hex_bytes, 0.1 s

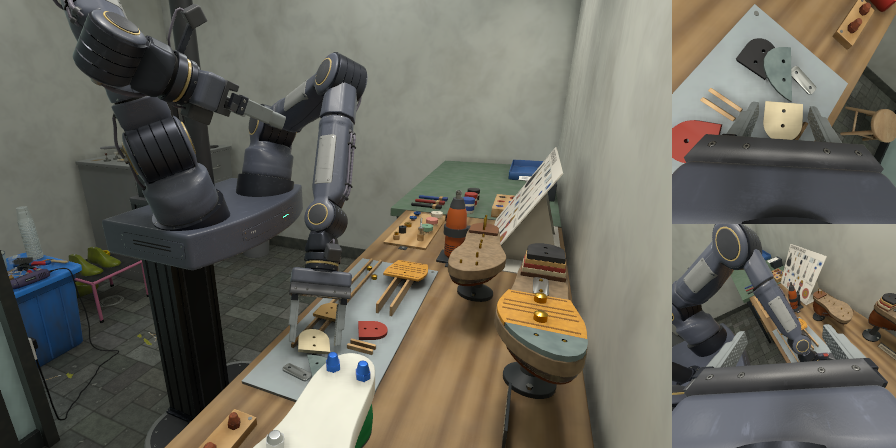R -130 46 688, 68 41 62, 63 11 -77, 110. L -46 436 630, -10 82 -56, -98 -17 -8, 71. Base. Camera 1249, -1 33 94, 100 2 0

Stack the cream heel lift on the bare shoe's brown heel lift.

8008008008008008000008027FD8068008008005A2800800800
